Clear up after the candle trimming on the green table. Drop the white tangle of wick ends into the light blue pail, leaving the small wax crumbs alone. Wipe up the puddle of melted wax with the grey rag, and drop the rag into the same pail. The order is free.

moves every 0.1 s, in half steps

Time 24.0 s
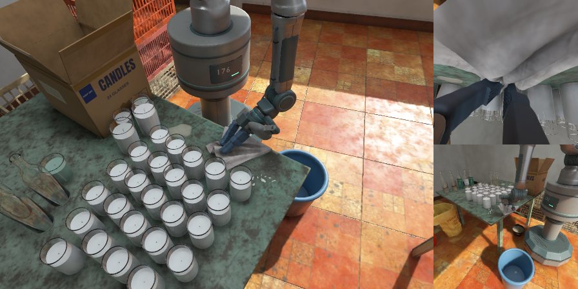C551 R495678383427560467529483406007e533546422

R483460494504498501500
R483454494504498501500
R487464495502498502500
hold
hold
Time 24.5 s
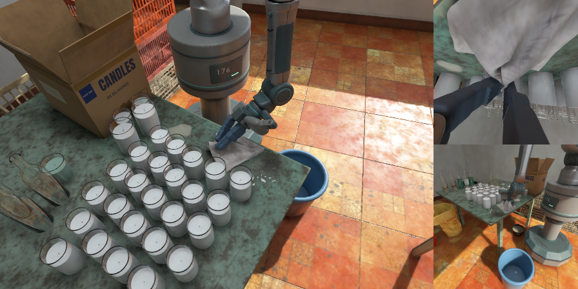C551 R491670381427560467531486406007e529539423

hold
hold
hold
hold
R500498502
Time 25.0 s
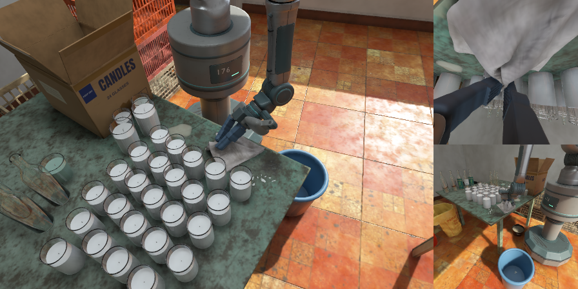C551 R491670381427560467531486406007e529539423

hold
hold
hold
hold
hold
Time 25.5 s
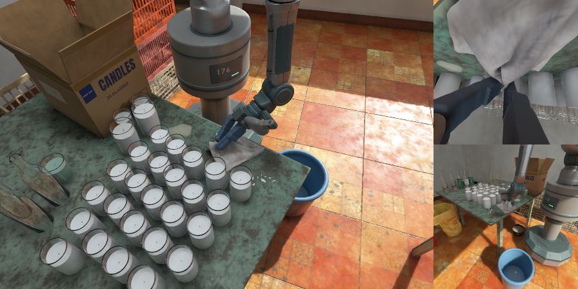C551 R491670381427560467531486406007e529539423

hold
hold
hold
hold
hold
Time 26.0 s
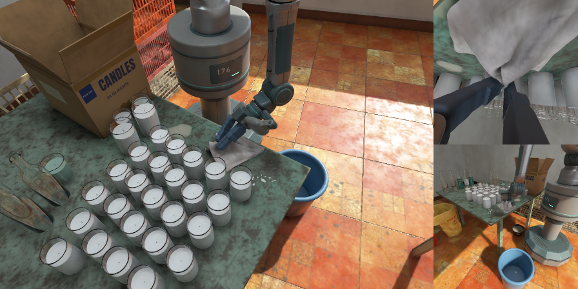C551 R491670381427560467531486406007e529539423

hold
R485502519505506497500
R466508540507514495500
R445514563510522492500
R431518577512528490500
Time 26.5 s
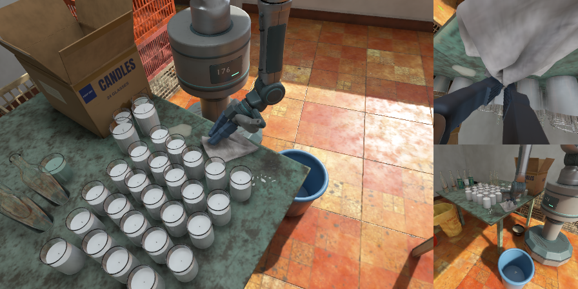C551 R483672391427564478520490402006e525538422

R425520571515524489500
R422522556515516487500
R422522538513504487500
R423520524509496488500
R427512514506494491500
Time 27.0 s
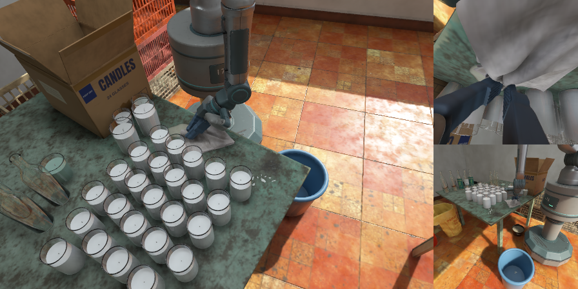C551 R465678401432573491512499401006e507537417

R429504513
R430500511
R432500511
R441500517
R457500529
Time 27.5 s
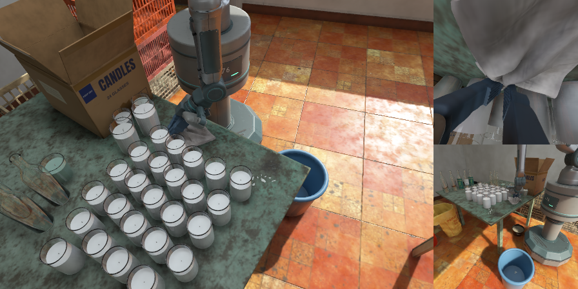C551 R447678404434575491513500401006e490536416

R481500547
R500500562
R505500571
R500500574
R490500574
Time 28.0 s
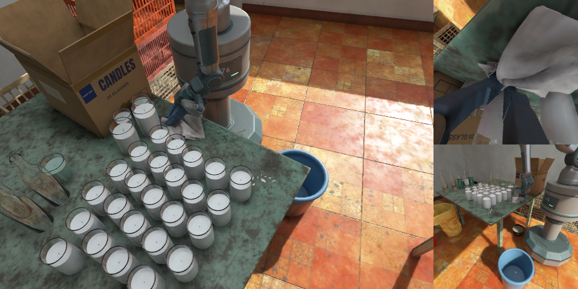C551 R445679421434574491513499401006e488537416

R487500569
R496500552
R515500534
R541500511
R558500490
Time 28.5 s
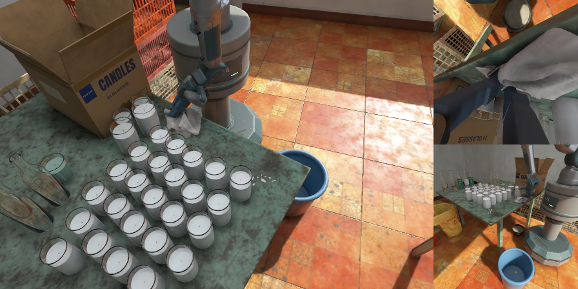C551 R447679430434574491513500401006e490539414

R562500471
R557500457
R545500445
R531500435
R512500429
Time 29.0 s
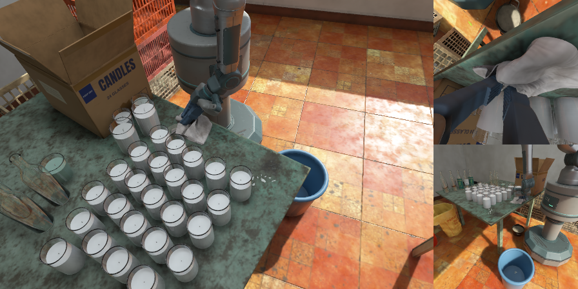C551 R459679417434574492513500401006e504537417

R495500429
R480500432
R469500438
R454500457
R441500479
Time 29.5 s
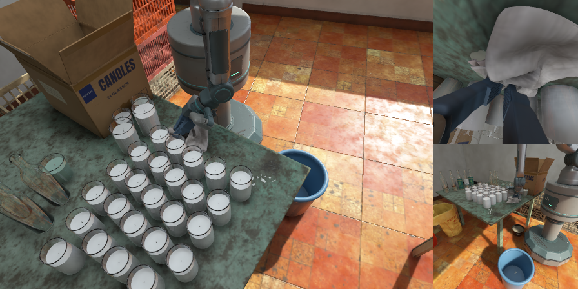C551 R451678403434575492513500401006e495536416

R441500497
R452500504
R472500504
hold
hold
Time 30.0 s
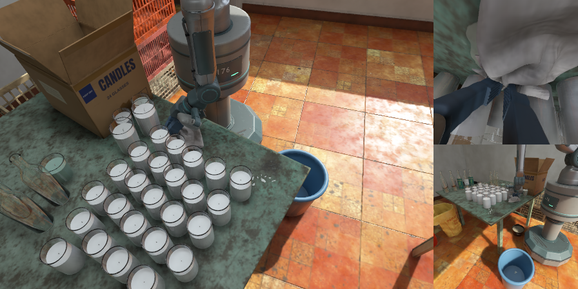C551 R443678403434575491513500401006e486536416

hold
hold
R505500522
R509500543
R513500562
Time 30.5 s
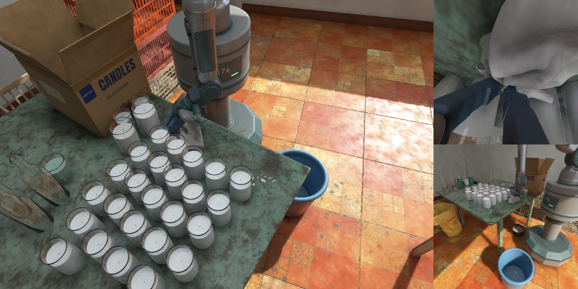C551 R444678409434574491513499401006e487536416

R513500569
R506500573
R494500572
R487500569
R489500559
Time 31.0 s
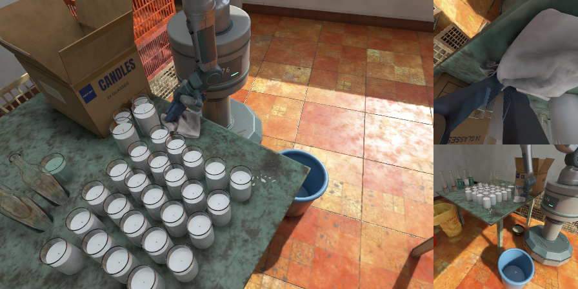C551 R443679426434575491513499401006e486537415

R498500536
R510500510
R527500481
R540500460500498500500
R543500444
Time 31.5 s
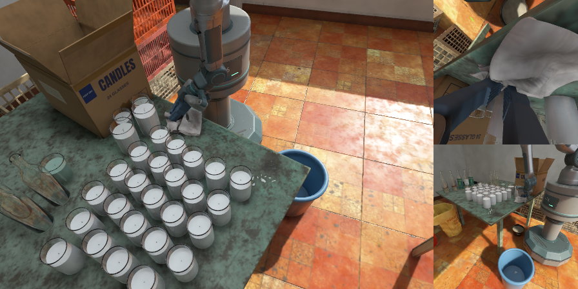C551 R447679425434574491513500401006e491538415

R538500439
R523500433
R510500430500500500500
R495500433
R483500439
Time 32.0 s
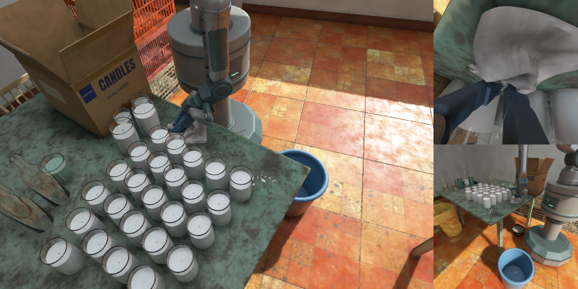C551 R451678407434574492513501401006e495536416

R466500462498500500500
R456500488
R469500520
R488500544
R502500562
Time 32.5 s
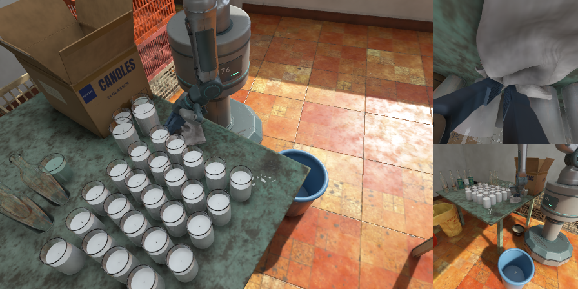C551 R444678408434575491513499401006e487536416

R507500569
R502500572
R494500570
R489500567
R491500559
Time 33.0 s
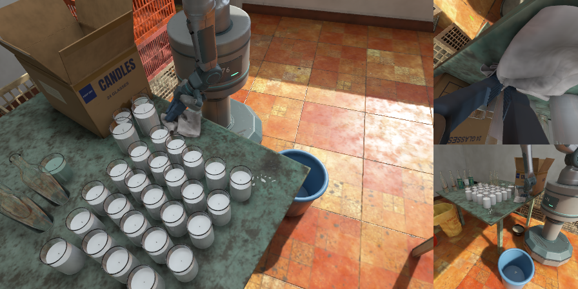C551 R443679427434575491513499401006e486538415

R510500539
R531500517
R552500497
R561500485
R559500483
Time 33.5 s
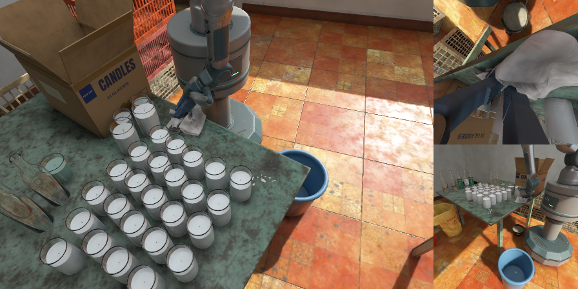C551 R452679429433574491513500401006e497539415

R550500487
R531500491
hold
hold
hold
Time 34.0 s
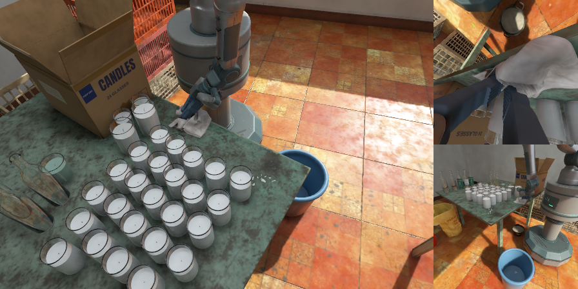C551 R458679427434574491513500401006e504538416

hold
hold
hold
hold
hold
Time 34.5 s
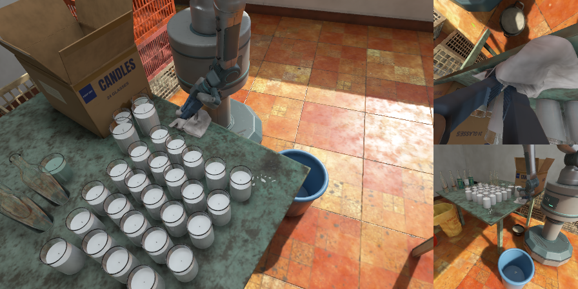C551 R458679427434574491513500401006e504538416

hold
hold
hold
hold
hold
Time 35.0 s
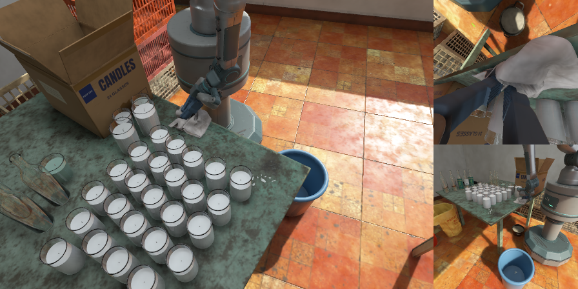C551 R458679427434574491513500401006e504538416

hold
hold
hold
hold
hold
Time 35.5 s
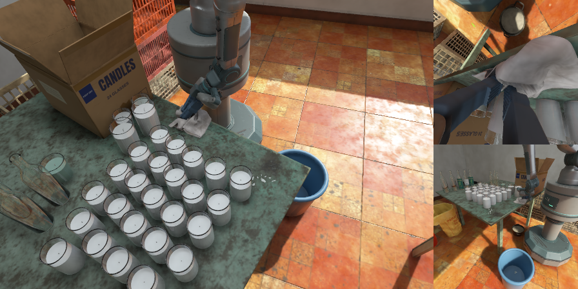C551 R458679427434574491513500401006e504538416

hold
hold
hold
R512482492500494502500
R522462482499488504500
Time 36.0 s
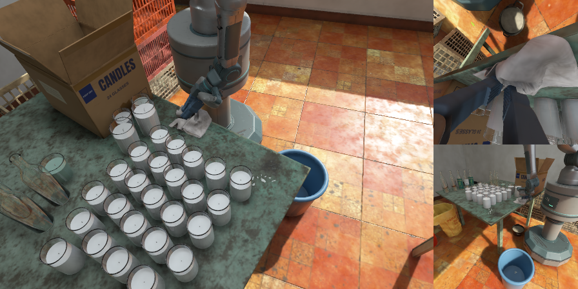C551 R459678426434574490514500401006e505537417

R539440474499482506500
R552428469497474505500
R571430467496466507500
R586444466496462507500
R601466471499458506500
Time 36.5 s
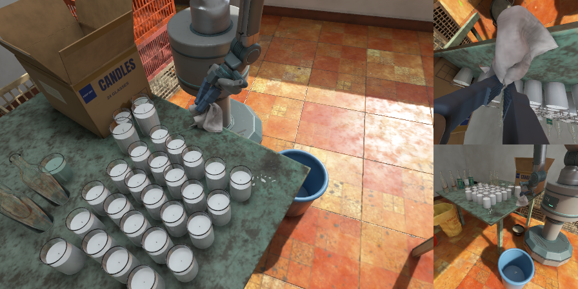C551 R475662418435570472539499408006e520522431

R606488477499454504500
R608508483498452502500
R607522487498454502500
R607528491498456500500
R608532492498456500500
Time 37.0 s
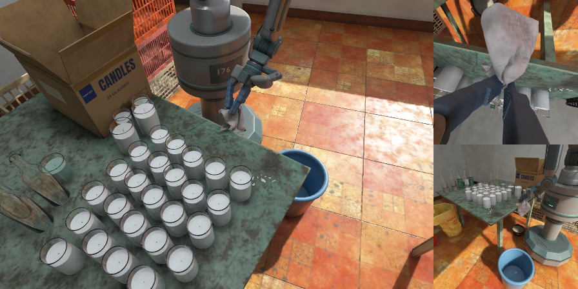C551 R506665413451568445575500433006e542526441

R608532492498458500500
R608532492498458500500
R604534493498460500500
R602538492498462500500
R600546494498466500500
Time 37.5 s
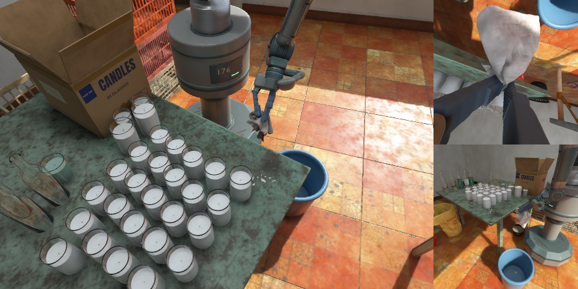C551 R531673411470566431592500460006e560537450

R598550493498468500500
R594558492498468500500
R588564493498472500500
R581570494498474500500
R575576494498476500500
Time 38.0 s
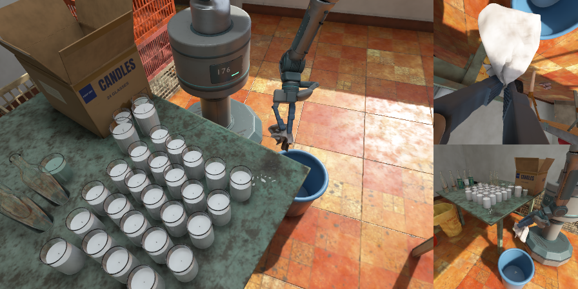C551 R558692409490564424599501487006e572554454

R567582495498480498500
R561586493498482498500
R557590494498484500500
R550592495498486500500
R546590494498486498500
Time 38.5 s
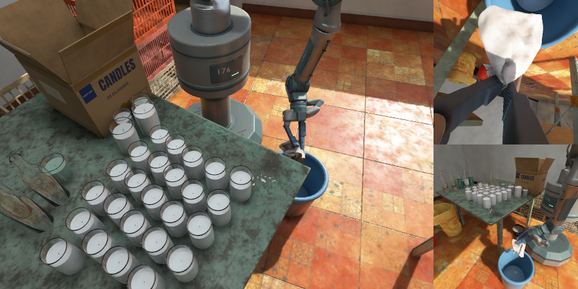C551 R573716407500562421600501501006e578579456

R540584495500488498500
R531566497500490498500
R521544499
R510520500500496500500
hold
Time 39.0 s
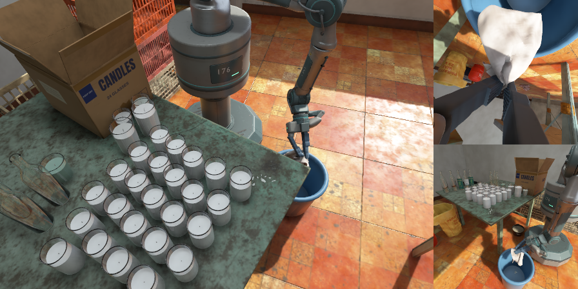C551 R580729406505561421600500507006e579595457

hold
R498496500
hold
hold
hold
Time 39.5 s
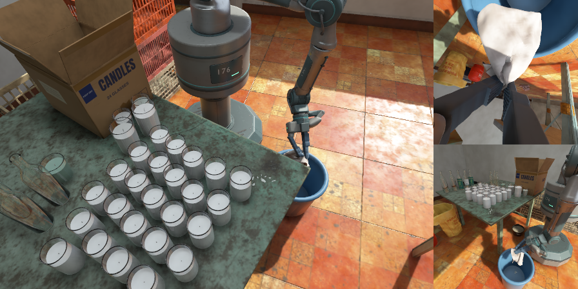C551 R580729406505562421600500507006e579595457

R498496500
hold
hold
hold
hold
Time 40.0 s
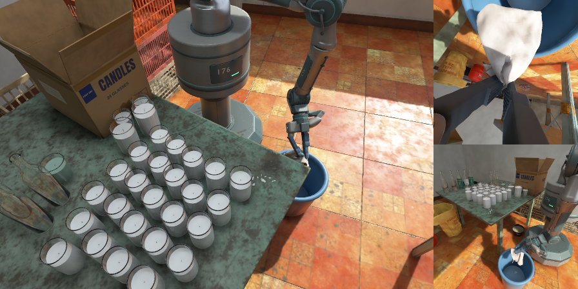C551 R580728406505562421600500507006e579594456

hold
hold
hold
hold
hold
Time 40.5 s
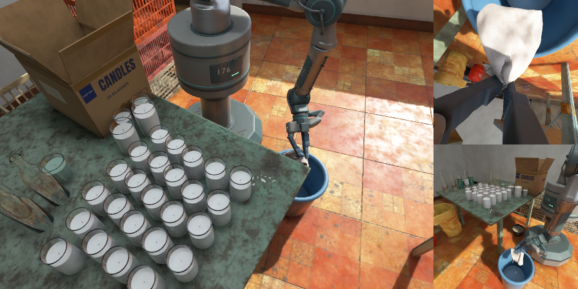C551 R580728406505562421600500507006e579594456

hold
hold
hold
R498516502500502500500
R496538501500504500500
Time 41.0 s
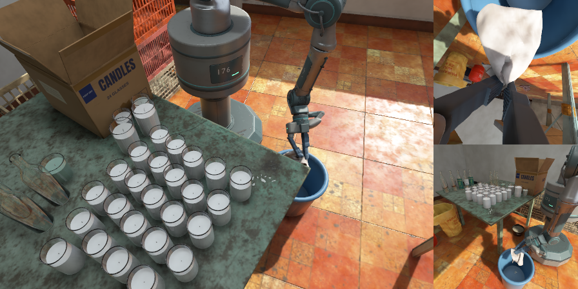C551 R580731406504562421600500506006e579596457

R493560503500506500500
R491568504500508498500
R493560505500508498500
R495542503
R498520502500502500500
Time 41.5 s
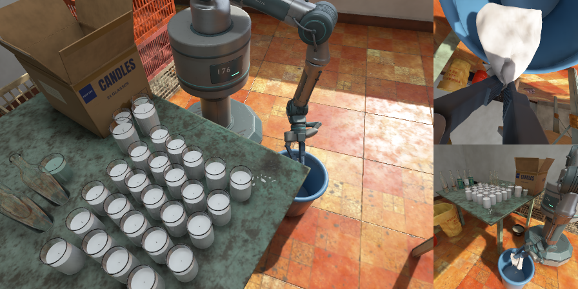C551 R578746407500561421600500500006e577611459

hold
hold
hold
hold
hold
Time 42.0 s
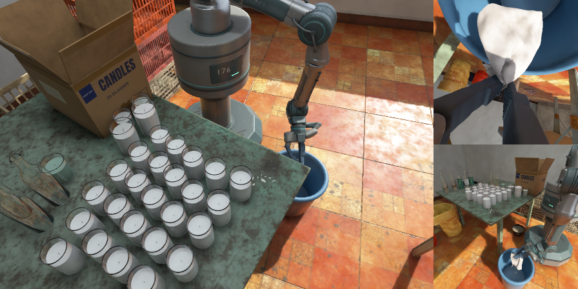C551 R578746407500561421600500500006e577612459

hold
hold
hold
hold
hold
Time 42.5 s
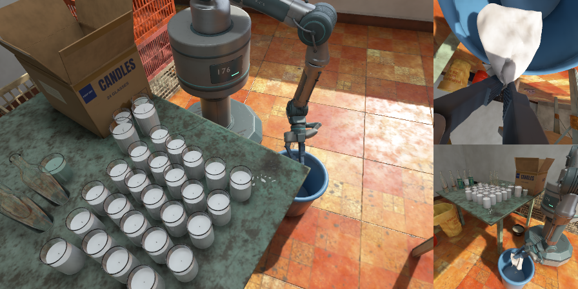C551 R578746407500561421600500500006e577612459

hold
hold
hold
hold
hold
